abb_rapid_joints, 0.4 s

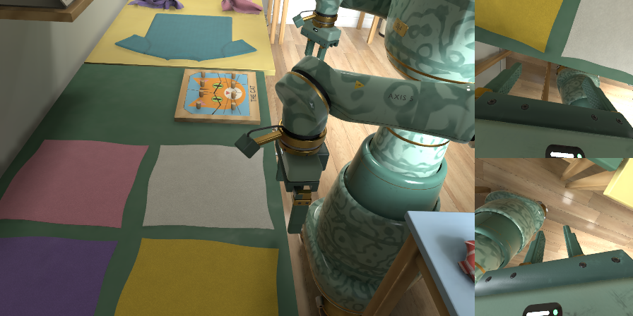R joints -19 4 -4 124 138 123 112, 250 -241 834, 5 -2 -100, 51 -86 5, 34. L joints 32 46 -42 87 84 -102 57, 438 351 864, -1 1 -100, 0 -100 -1, 110. Torso joints 430. Base. Camera 577 760 1307, -9 -76 -65, -100 7 5
T_ROB_R: MoveAbsJ [-18.5,4.2,-3.8,124.1,138.3,122.9,111.9], vmax, fine, tool0;
T_ROB_R: g_MoveTo 33.8;
T_ROB_L: MoveAbsJ [32.2,45.8,-42.2,86.9,84.1,-102.3,57.3], vmax, fine, tool0;
T_ROB_L: g_MoveTo 110.0;
Set_torso [430.1];
Set_base [0.0,0.0,0.0];

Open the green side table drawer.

T_ROB_R: MoveAbsJ [-13.6,3.9,-14.2,119.4,136.0,119.4,106.9], vmax, fine, tool0;
T_ROB_R: g_MoveTo 36.8;
T_ROB_L: MoveAbsJ [32.2,45.8,-42.2,86.9,84.1,-102.3,57.2], vmax, fine, tool0;
Set_base [-0.2,0.0,0.0];
